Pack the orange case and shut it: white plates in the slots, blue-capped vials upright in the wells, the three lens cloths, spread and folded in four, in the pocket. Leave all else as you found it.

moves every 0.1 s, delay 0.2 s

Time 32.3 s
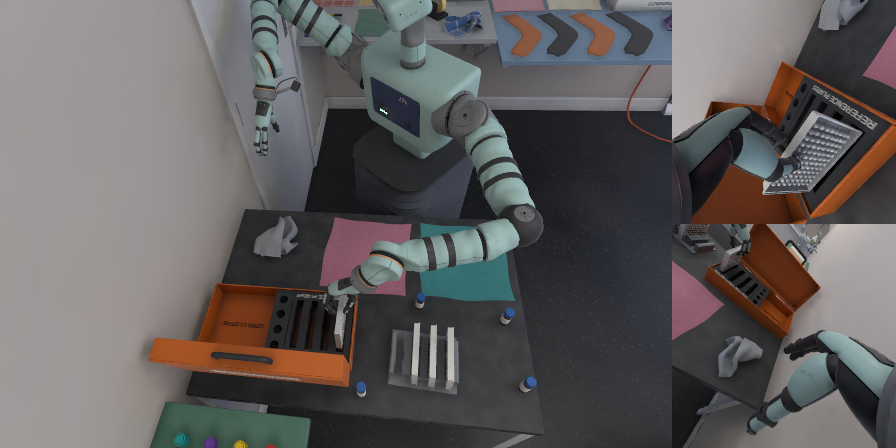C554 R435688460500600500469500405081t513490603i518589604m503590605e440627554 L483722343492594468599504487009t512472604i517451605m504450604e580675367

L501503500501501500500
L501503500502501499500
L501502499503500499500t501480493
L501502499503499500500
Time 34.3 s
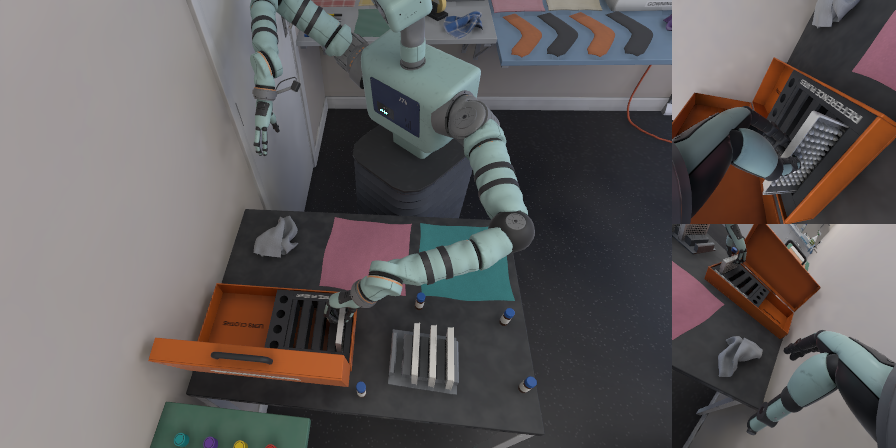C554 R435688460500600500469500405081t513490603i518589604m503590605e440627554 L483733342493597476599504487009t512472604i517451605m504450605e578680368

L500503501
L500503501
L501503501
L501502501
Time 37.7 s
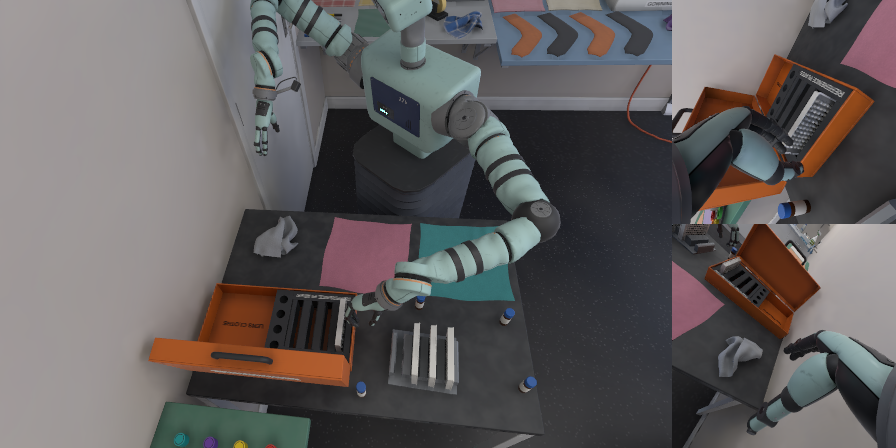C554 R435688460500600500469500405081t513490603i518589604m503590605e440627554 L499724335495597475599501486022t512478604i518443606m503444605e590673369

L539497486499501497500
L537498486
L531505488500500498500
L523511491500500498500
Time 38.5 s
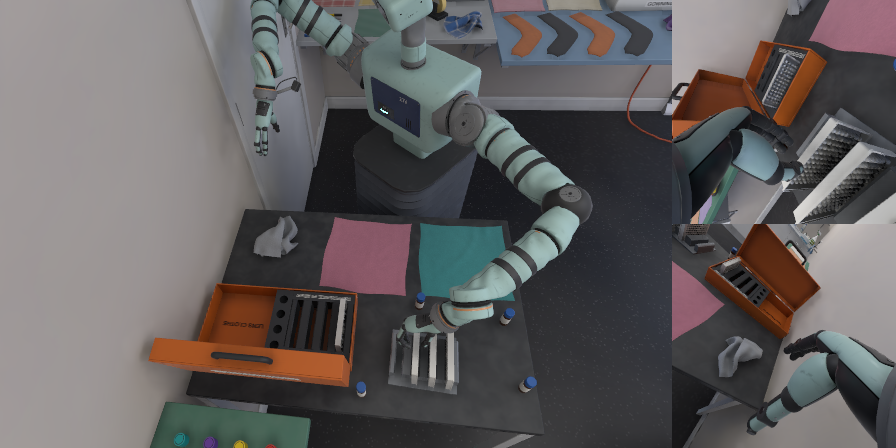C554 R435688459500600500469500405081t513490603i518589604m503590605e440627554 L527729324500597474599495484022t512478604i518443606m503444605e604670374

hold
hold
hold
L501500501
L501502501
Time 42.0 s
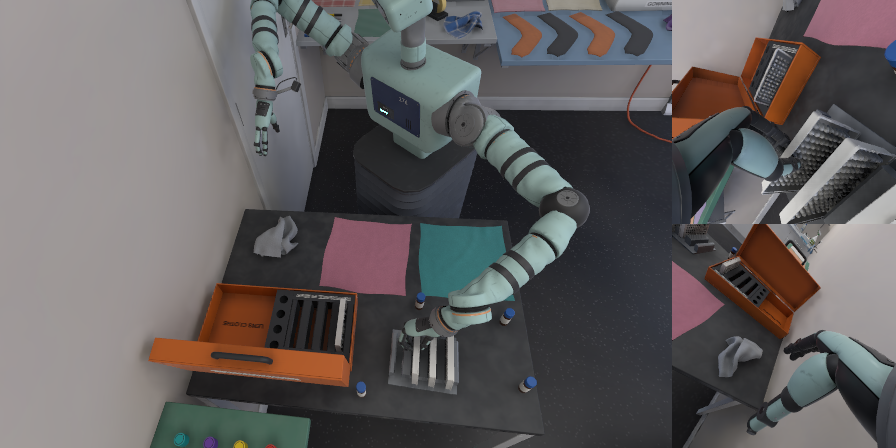C554 R435688459500600500469500405081t513490603i518589604m503590605e440626554 L527732324501597474599495484009t512473604i517451605m504451605e604669374

L499488501
L500492501
hold
hold
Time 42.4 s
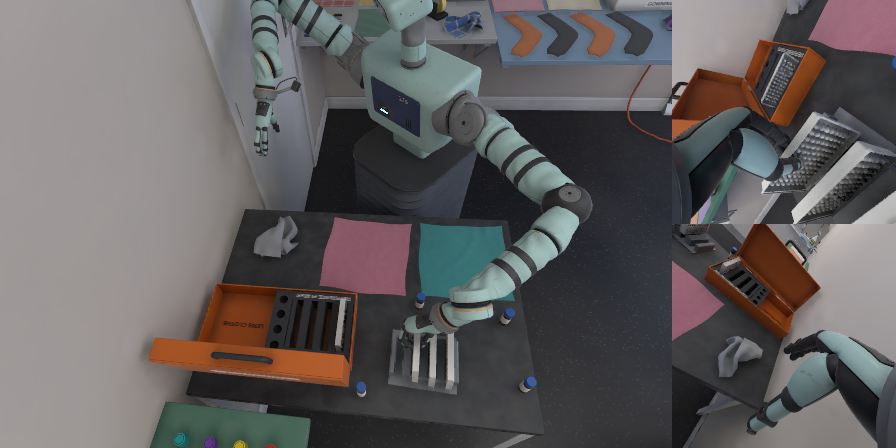C554 R435688459500600500469500405081t513490603i518589604m503590605e440626554 L526728324501597474599495484009t512473604i517451605m504451605e604668374

hold
L500490502
L499481502
L499472502
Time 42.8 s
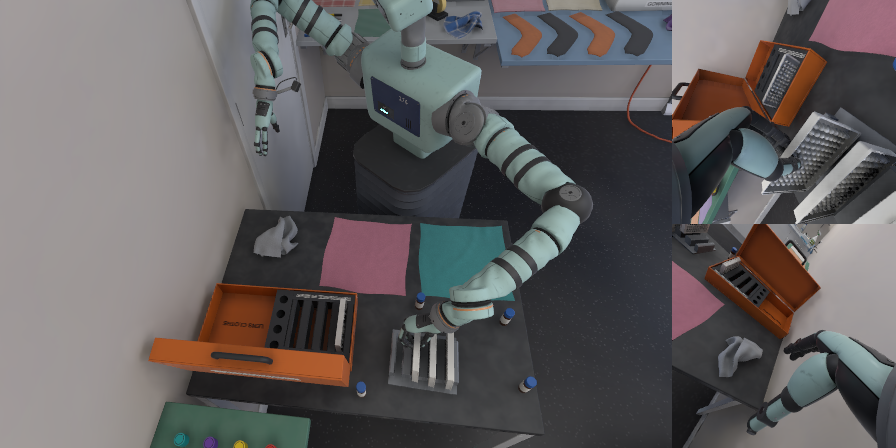C554 R435688459500600500469500405081t513490603i518589604m503590605e440626554 L526726324501597474599495484009t512473604i517451605m504451605e604667374

L497466502
L490467504
L481473508499500500500
L473484511498499501500
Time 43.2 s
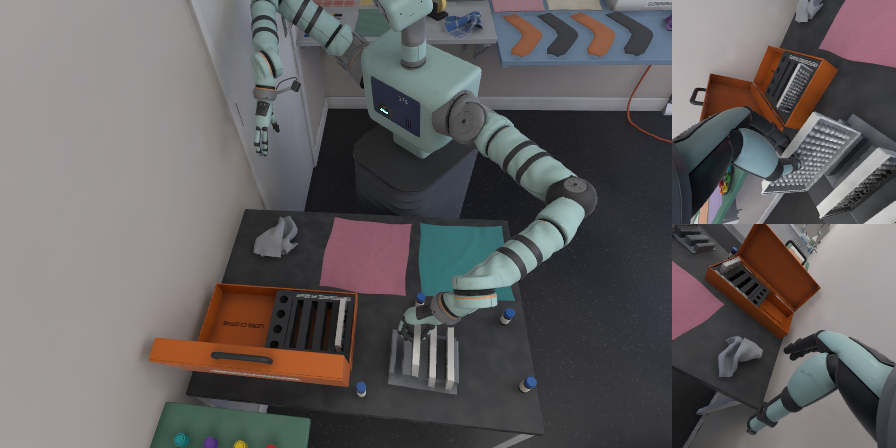C554 R435688459500600500469500405081t513490603i518589604m503590605e440626554 L525715324501596474599495484009t512473604i517451605m504451605e604664374

L468493513498499502500
L466497514499499502500
L466498515499499502500
L466498515498499503500
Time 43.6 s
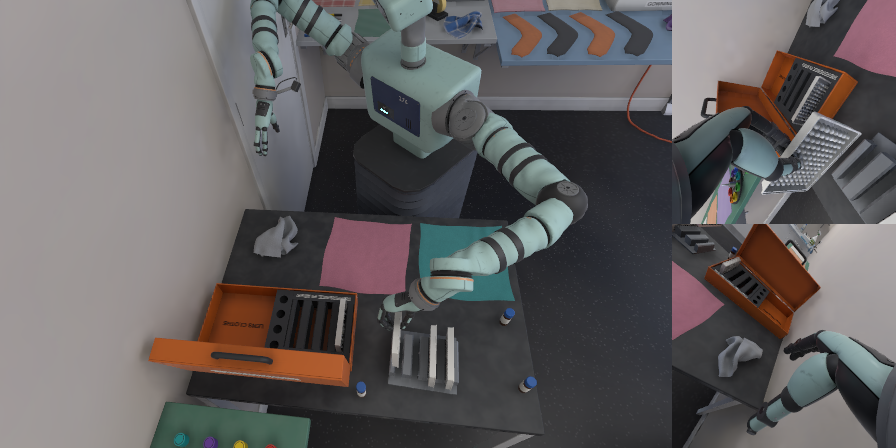C554 R435688459500600500469500405081t513490603i518589604m503590605e440626554 L511710330500596472599496485009t512473604i517451605m504451605e597665371

L466498515498500503500
L466498515498500502500
L466497514498499502500
L466497514498499502500e474504495
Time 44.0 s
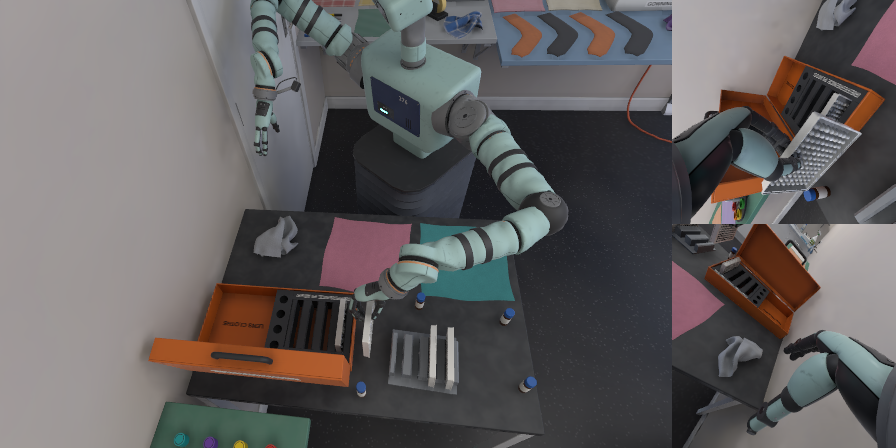C554 R435688459500600500469500405081t513490603i518589604m503590605e440626554 L495710336497595469599499486009t512473604i517451605m504451605e588669368

L467499514498499502500
L468502515498499502500
L470506514498499502500m499505498
L479514510499500502500
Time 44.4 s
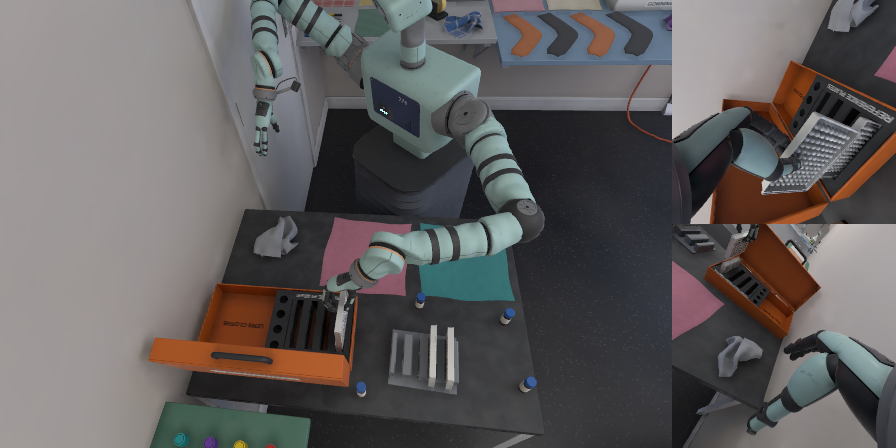C554 R435688460500600500469500405081t513490603i518589604m503590605e440627554 L480710341495594467599501488009t512473604i517451605m504451605e577671367

L488520506
L494518504
L497512503
L499506502
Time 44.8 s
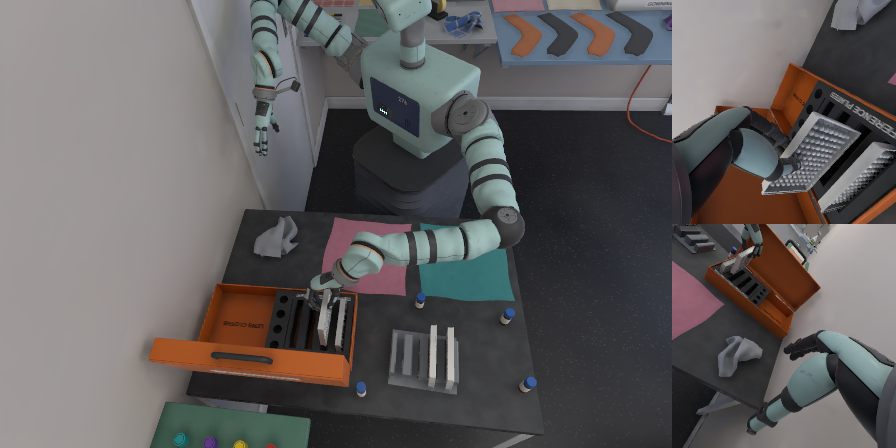C554 R435688460500600500469500405081t513490603i518589604m503590605e440627554 L473718344494594466599502488009t512473604i516451605m503450605e571676367

hold
hold
hold
hold
hold
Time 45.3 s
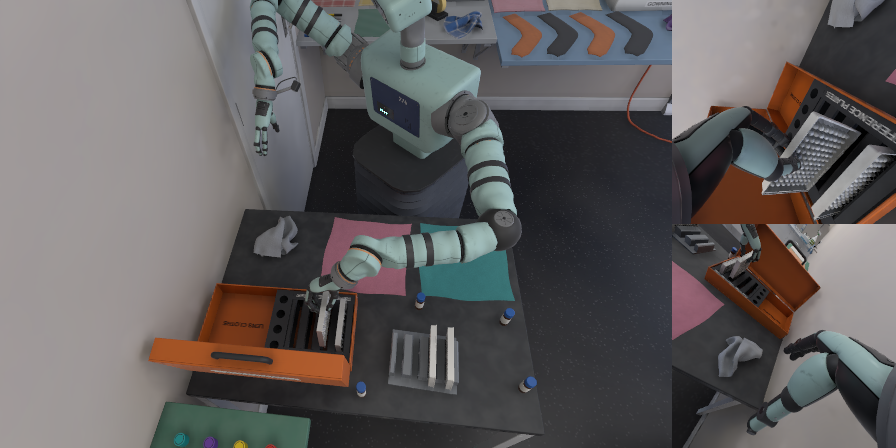C554 R435688460500600500469500405081t513490603i518589604m503590605e440627554 L473720344494594466599502488009t512473604i516451605m503450605e570677367

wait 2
L501499501
L501500501501500500500
L501501501501500499500
L501502501501501499500
L501503501
L501503501
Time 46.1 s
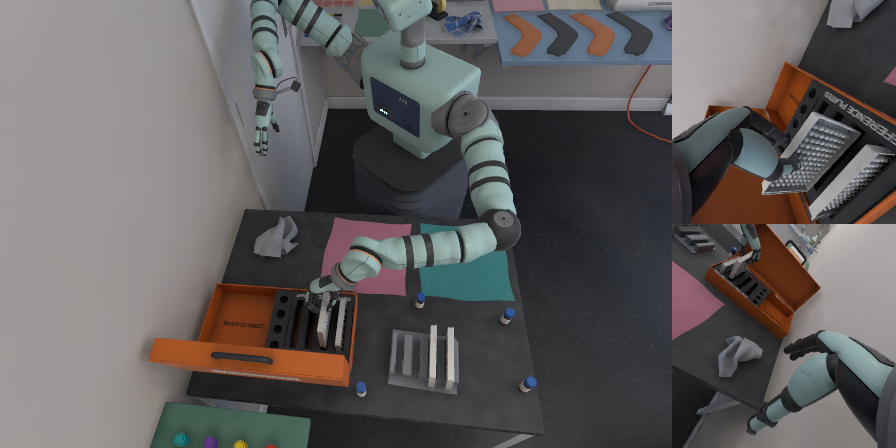C554 R435688460500600500469500405081t513490603i518589604m503590605e440627554 L473721345494594468599502488009t512473604i516451605m503450605e570677367

L501503502
L501503502501500500500t501479492
L501503500502500500500
L500503499502500500500
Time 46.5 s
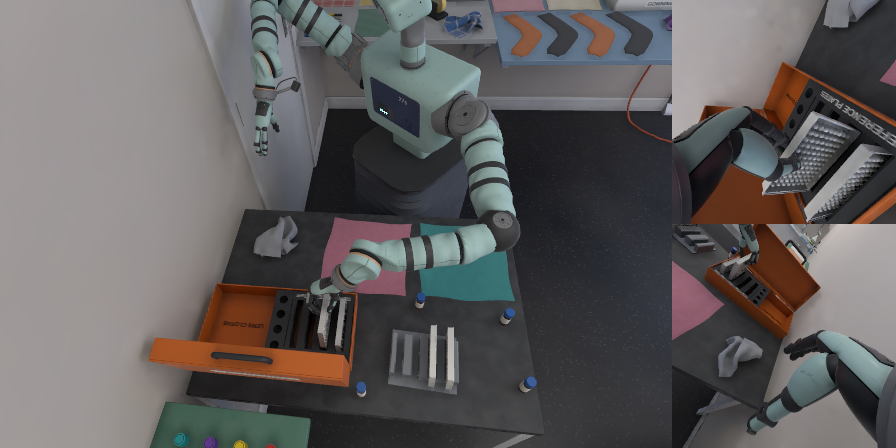C554 R435688460500600500469500405081t513490603i518589604m503590605e440627554 L473723345494595468599502487009t512472604i516451606m503450605e570679367

L500503499503500500500
L501503499503500500500
L501503499503500499500
L501503499502500499500
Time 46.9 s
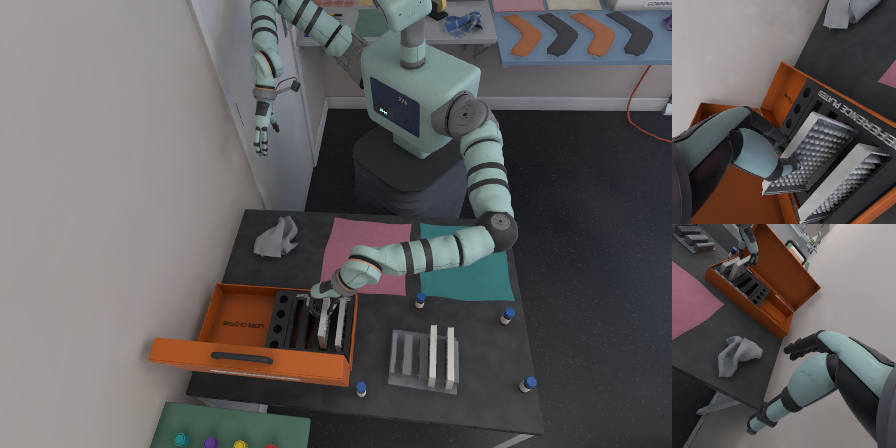C554 R435688460500600500469500405081t513490603i518589604m503590605e440627554 L473726344494596473599502487009t511472604i516451606m503450605e569680367

L500503499502500500500
L500503499502500500500
L501503500
L501503501
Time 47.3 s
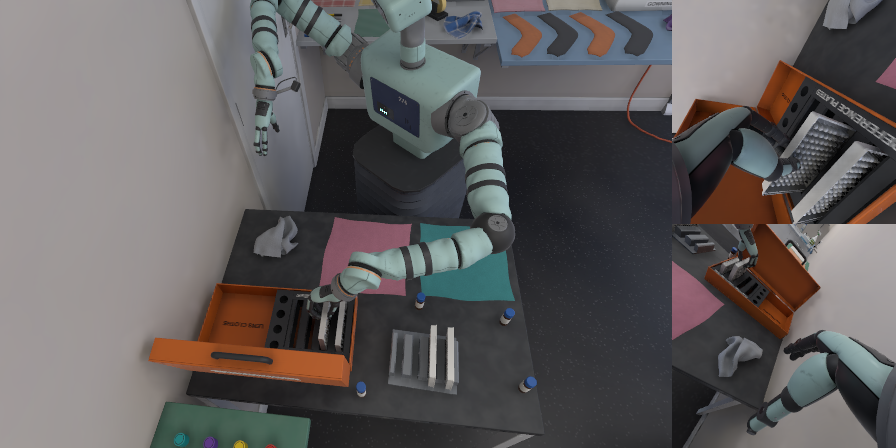C554 R435688460500600500469500405081t513490603i518589604m503590605e440627554 L473728343495597476599502488009t512472604i516451606m503450605e568681367

L501503501
L501504501
L501504501
L501503501
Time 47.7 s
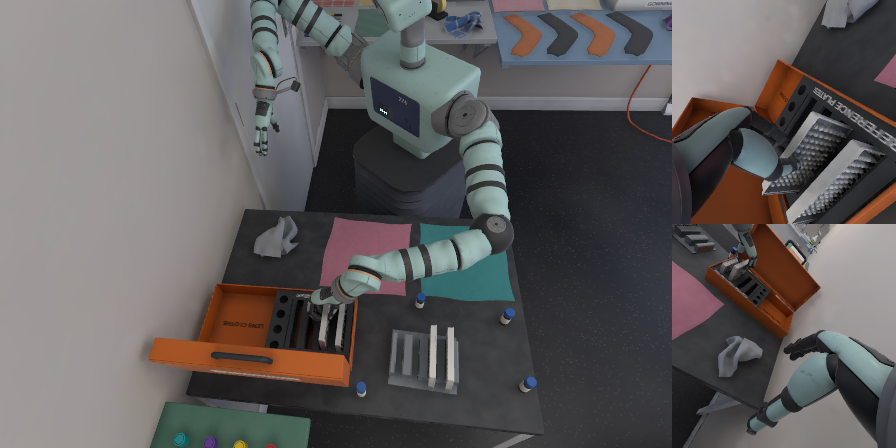C554 R435688460500600500469500405081t513490603i518589604m503590605e440627554 L473730343495597476599502488009t512472604i516451606m503450605e568682368

L501503501
L501504501
L501503501
L501503501
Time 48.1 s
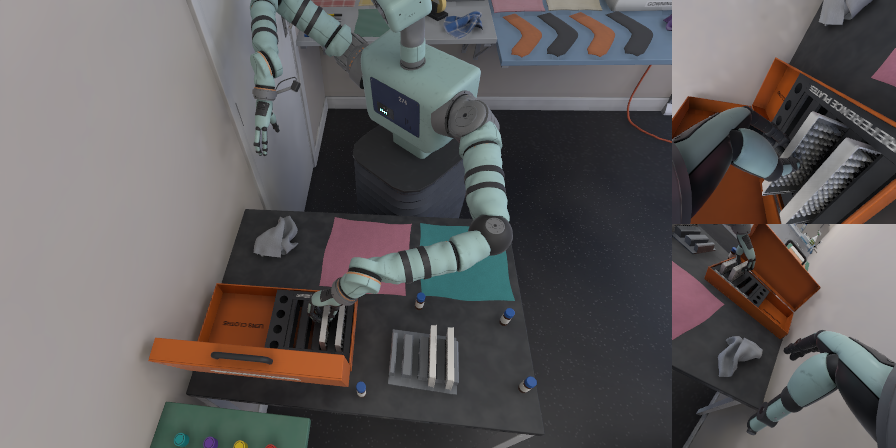C554 R435688460500600500469500405081t513490603i518589604m503590605e440627554 L473732343495597476599502488009t512472604i516451606m503450605e568683368

L501503501
L501503501
L501503501
L501503501
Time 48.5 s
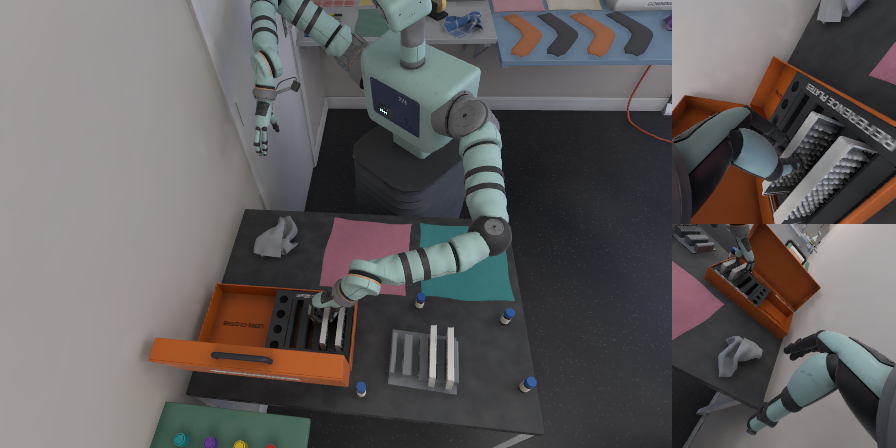C554 R435688460500600500469500405081t513490603i518589604m503590605e440627554 L473734343495597476599502488009t512472604i516451606m503450605e568684368

L501502501
L501501501
hold
hold
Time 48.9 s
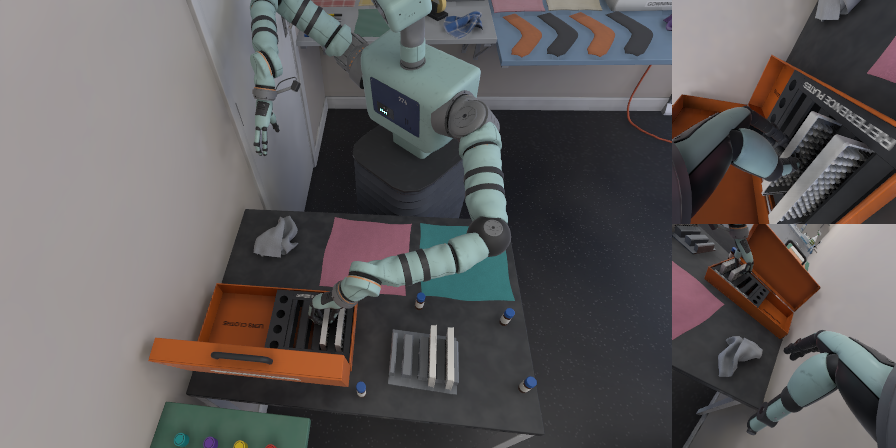C554 R435688460500600500469500405081t513490603i518589604m503590605e440627554 L473736343495597476599502488009t511472604i516451606m503450605e568685368

L501499500
hold
L501499501
hold
L501498501
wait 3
Lt501481492m501504498
Lt500490497i500507498m500502499
Lt500501500i500499500m499500500
Lm500499500
Lt500502500i500499500m500499500
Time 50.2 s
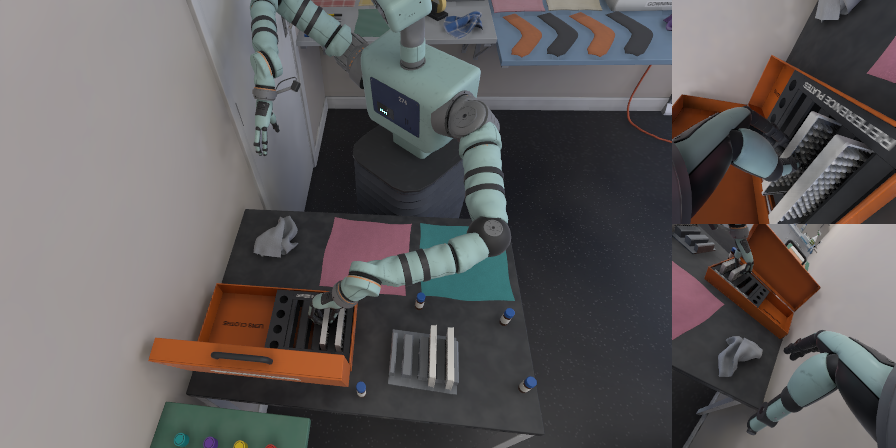C554 R435688460500600500469500405081t513490603i518589604m503590605e440627554 L473736343495597476599502488010t511472604i516450606m503450605e568685368

Lt500502500i500498500m500498500
Lt500503500i500497500m500497500
Lt501504500i500494499m500496500
Lt501502500i501496499m501497500
Lm501498500
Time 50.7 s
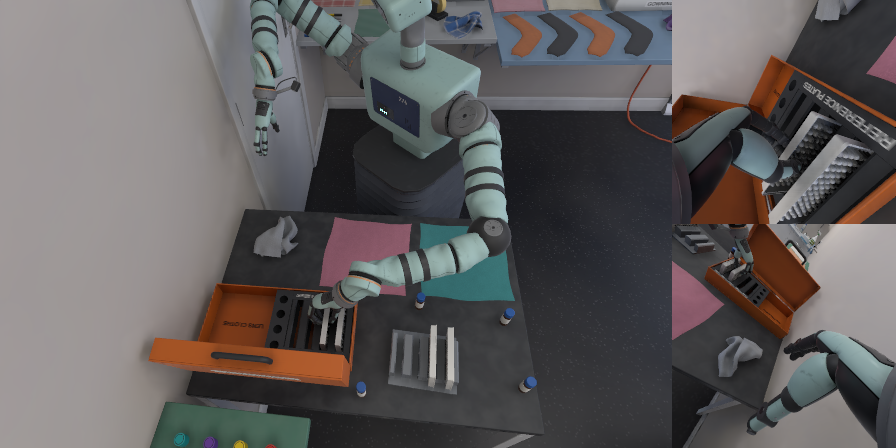C554 R435688460500600500469500405081t513490603i518589604m503590605e440627554 L473736343495597476599502488017t511476604i516447606m502447605e568685368

hold
hold
L501491501
L502483500
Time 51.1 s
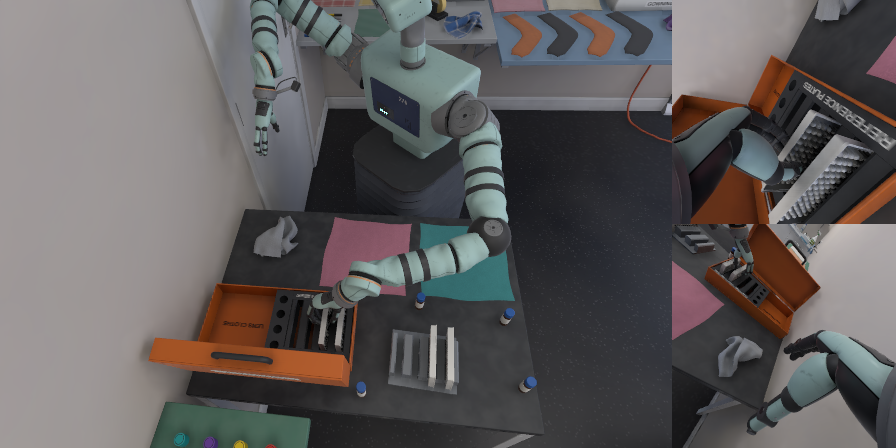C554 R435688460500600500469500405081t513490603i518589604m503590605e440627554 L473736343495597476599502488021t512478604i517444605m503444605e568685368

L511477497
L521474494500500499500
L531482491
L538493489500501499500
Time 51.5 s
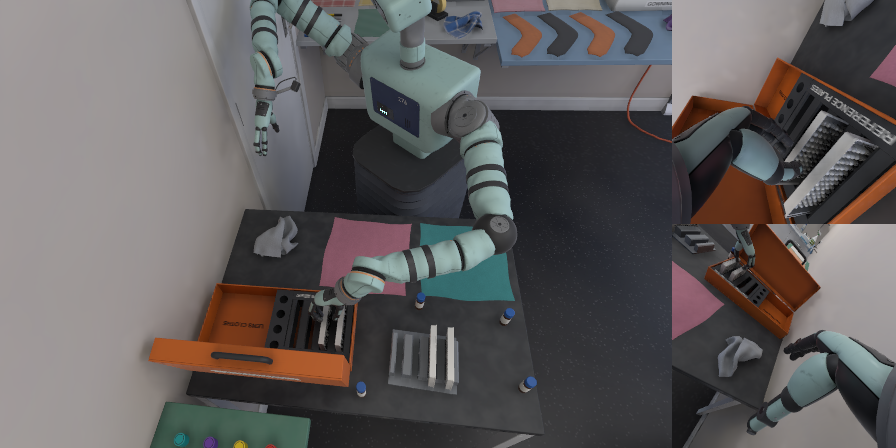C554 R435689460500600500469500405081t513490603i518589604m503590605e440627554 L477727342496597476599501488021t512478604i517444605m503444605e572680367

L541498488
L541498487500501499500
L541498487499501498500
L540498488
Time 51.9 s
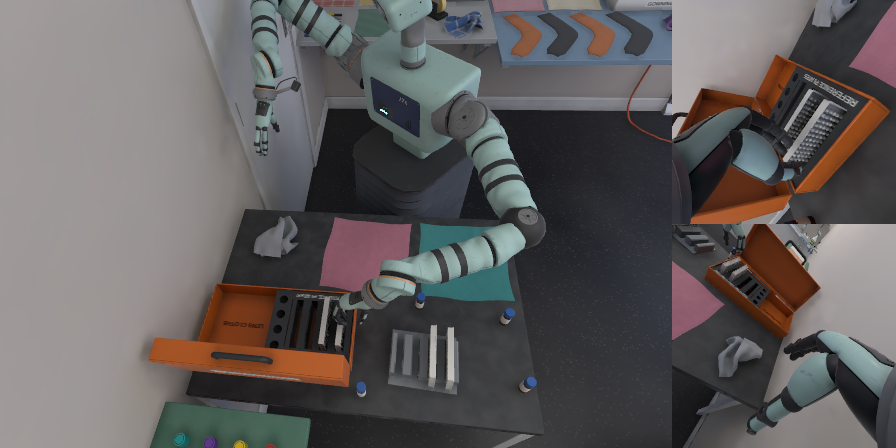C554 R435688460500600500469500405081t513490603i518589604m503590605e440627554 L494725336497597476599500486021t512478604i517444605m503444605e586676368

L540498488500501498500
L541498488500501498500
L541497488
L540498488500500498500
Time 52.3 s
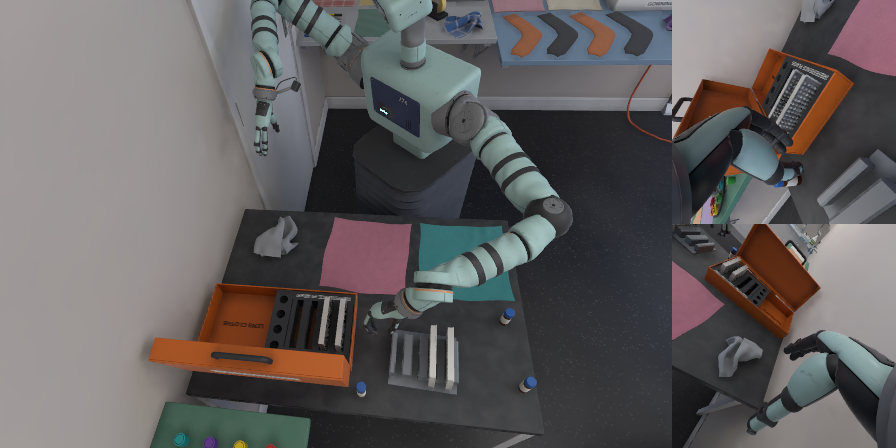C554 R435688460500600500469500405081t513490603i518589604m503590605e440627554 L512725330499597475599498485021t512478604i517444605m503444605e598672371

L540498488499501498500
L539499489
L533504491500500499500
L524510493500500498500
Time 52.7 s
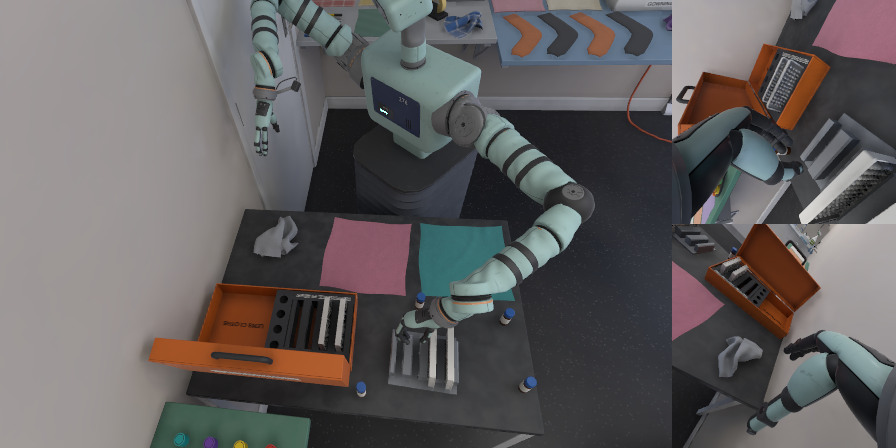C554 R435688459500600500469500405081t513490603i518589604m503590605e440627554 L530725324499597474599496484021t512478604i517444605m503444605e607667376

L513513497
L504513500e499505499
L501507501e497503498
Le498500499
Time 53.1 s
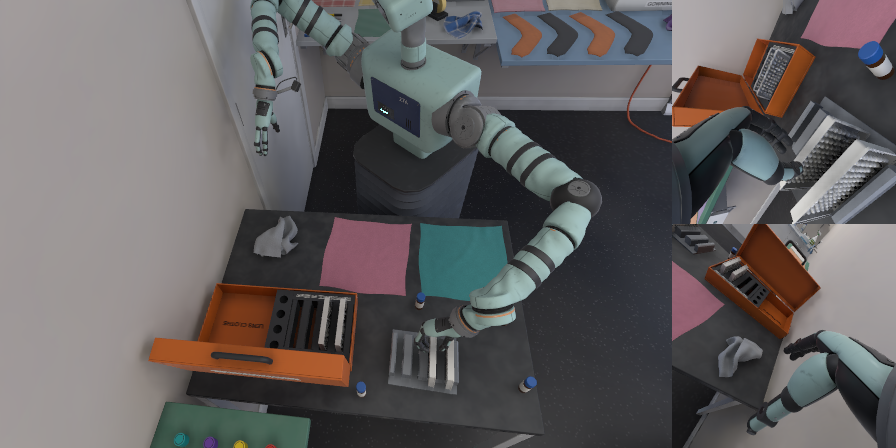C554 R435688459500600500469500405081t513490603i518589604m503590605e440627554 L537730322501597474598495484021t512478604i517444605m503444605e609668376

hold
hold
L500499502
hold
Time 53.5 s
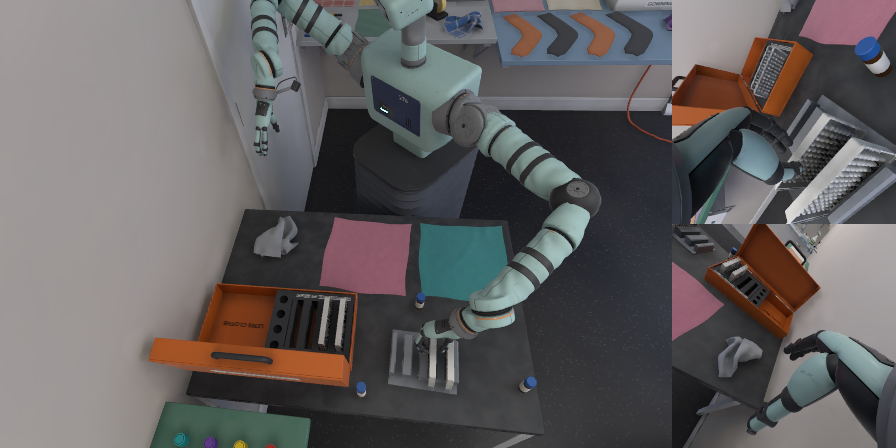C554 R435688460500600500469500405081t513490603i518589604m503590605e440626554 L537731322501597474599495484021t512478604i517444605m503444605e609668376

L500499501
L500501501
L501502501
L501503502
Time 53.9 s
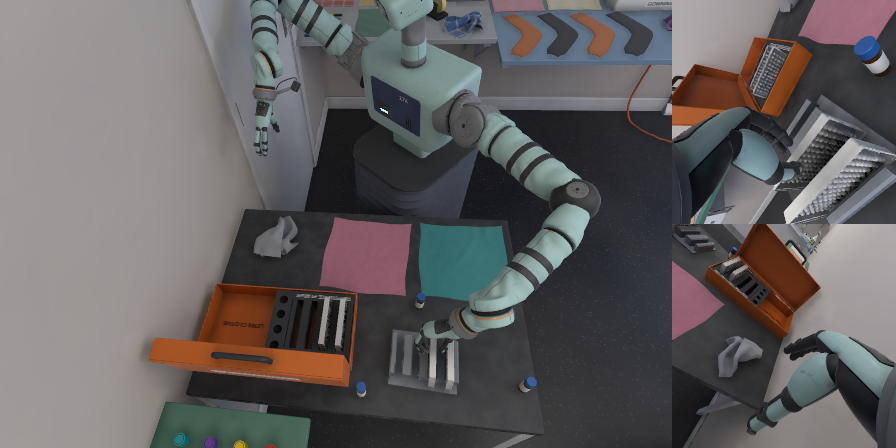C554 R435688459500600500469500405081t513490603i518589604m503590605e440626554 L536732322501597474599494484021t512478604i517444605m503444605e609668376

L501504502
L500504501
L500504501
L500503501
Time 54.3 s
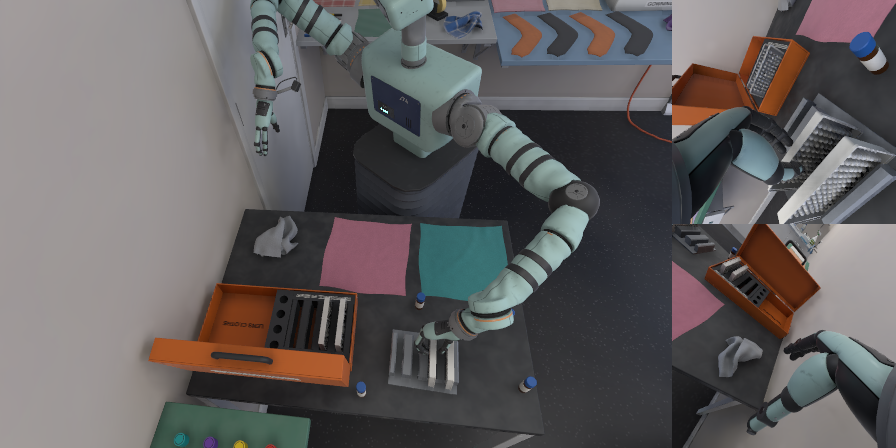C554 R435688459500600500469500405081t513490603i518589604m503590605e440626554 L537734322501597474599495484021t512478604i517444605m503444605e608669376

L501502501
hold
hold
hold
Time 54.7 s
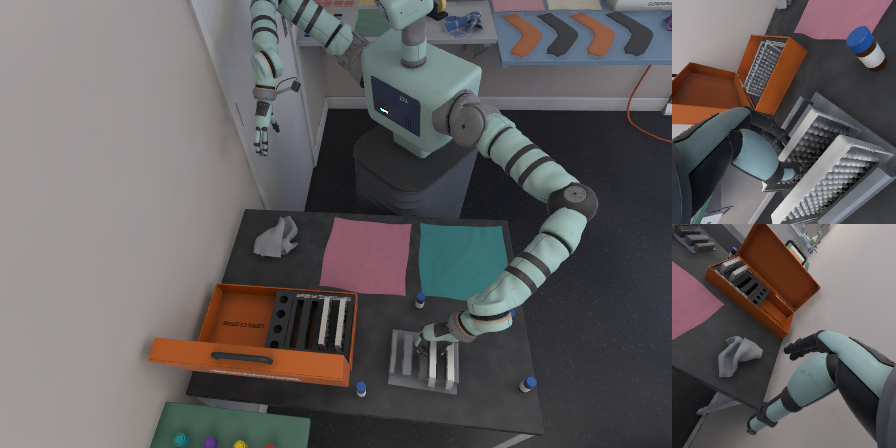C554 R435688459500600500469500405081t513490603i518589604m503590605e440626554 L537736322501597474599494484021t512478604i517444605m503444605e608670376

hold
hold
L500498502
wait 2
Lt501498500i500501500m500502500
Lt501495500i500504500m500505500
Lm500505500
Lt500496500i500504500m500505500
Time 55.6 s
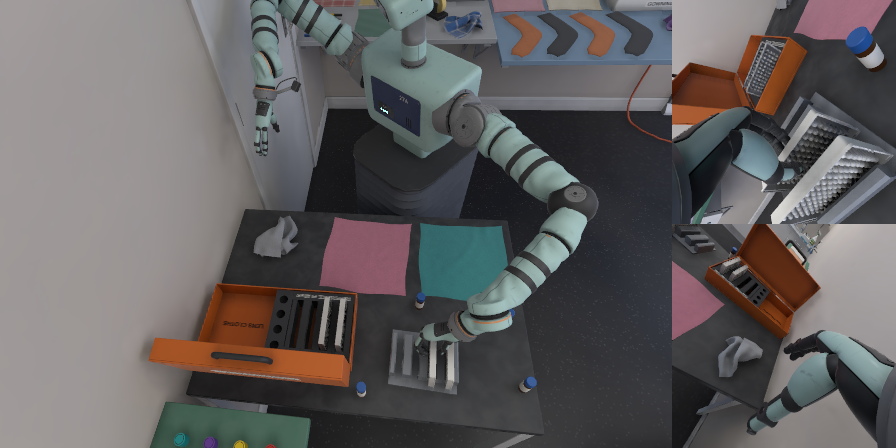C554 R435688459500600500469500405081t513490603i518589604m503590605e440626554 L537736322501597474599494484020t512477604i517444605m503445605e608670376

Lt500496500i500504500m500505500
Lt500501500i500504500m500500499
Li500504500m500500499
Lt500496499i500501500m500503499
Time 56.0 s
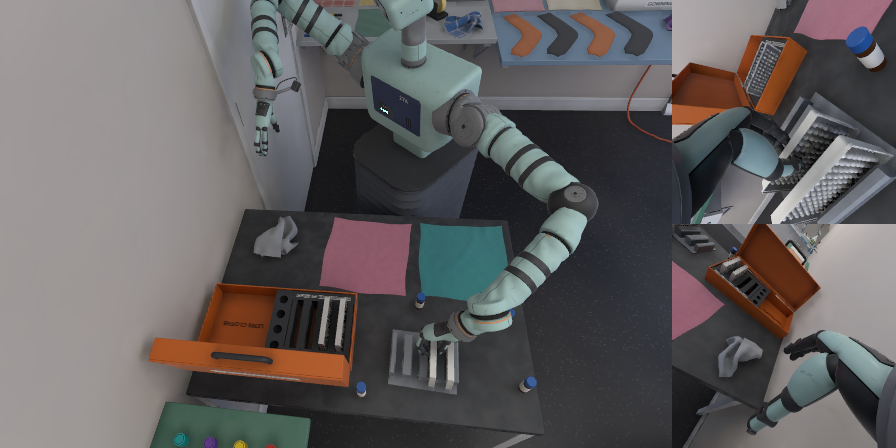C554 R435688459500600500469500405081t513490603i518589604m503590605e440626554 L537736322501597474599494484012t513474605i517449605m503449606e608670376

Lt501487496i500504498m500506499
Lt502479493i500509496m501508498
Lt502478492i500511495m501508497
Lm501508496
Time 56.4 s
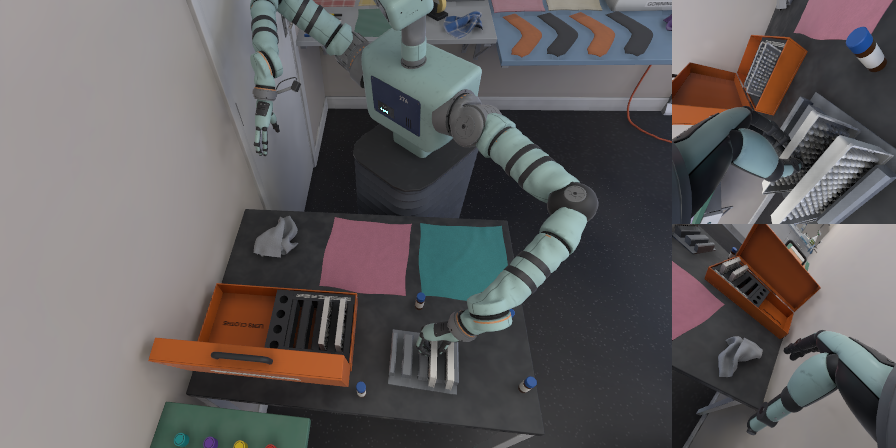C554 R435688459500600500469500405081t513490603i518589604m503590605e440626554 L537736322501597474599494484011t513473604i517450605m503450606e608670376

hold
Lt502480492
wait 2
L500496501
L499494501
L499491501
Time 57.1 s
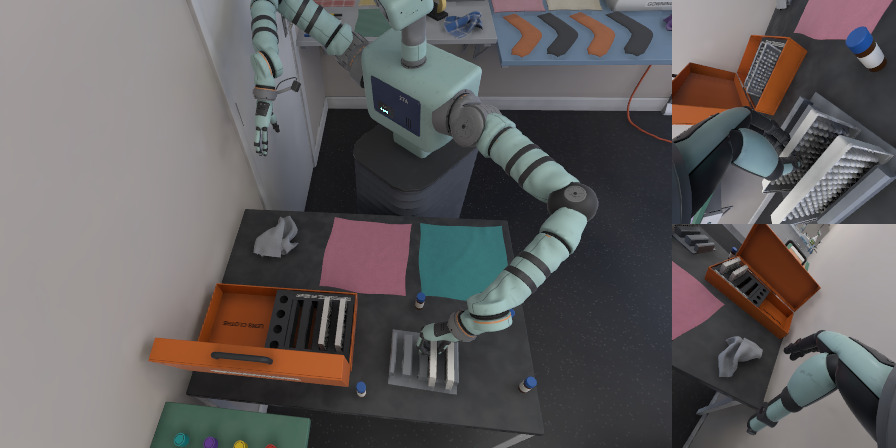C554 R435688459500600500469500405081t513490603i518589604m503590605e440626554 L537736322501597474599494484009t513472604i518450605m504450605e608670376

L500488502
L500487502
L500487502
L500488501
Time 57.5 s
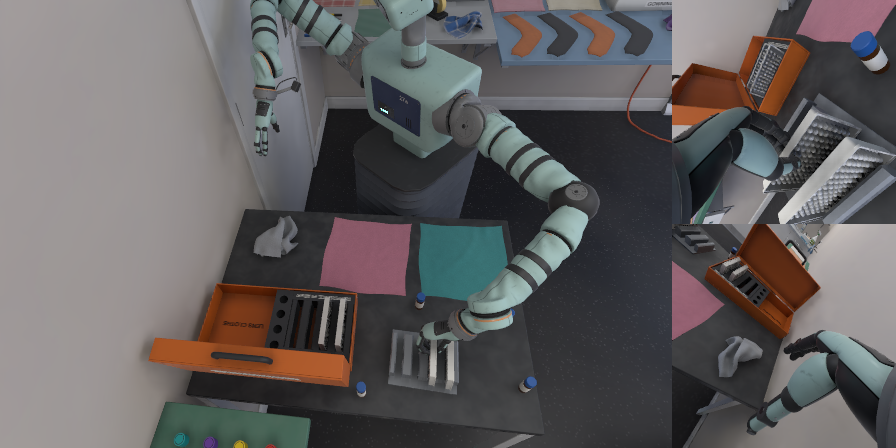C554 R435688459500600500469500405081t513490603i518589604m503590605e440626554 L536732322501597474599494484009t513472604i518450605m504450606e609668376

L499489501t502481493m500509496
L499492501
hold
hold
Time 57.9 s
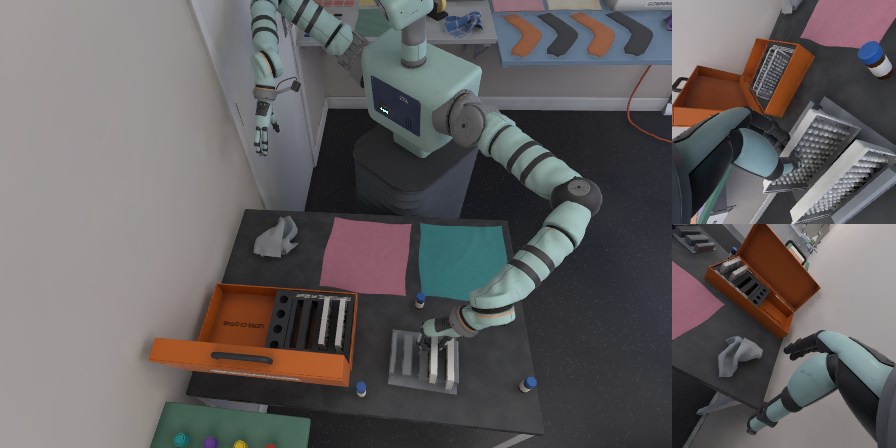C554 R435688459500600500469500405081t513490603i518589604m503590605e440626554 L536728322501597474599494484009t513472604i518450605m504450605e609666376

hold
L500490502
L500481502
L499471502
